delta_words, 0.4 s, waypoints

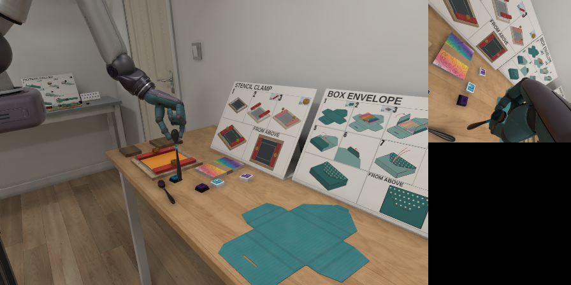R -131 235 797, 13 92 -37, 95 0 32, 8, tips 15 30 124, 16 61 126, 7 44 69, -10 41 61, -21 40 55. Base. Camera 419, -2 32 95, 100 8 0

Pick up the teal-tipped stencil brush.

R left 4 down 44 away 11 tipnear 12 tipright 4 close 8t500505499i501495499m500500500r500500500l500500500 B500500500
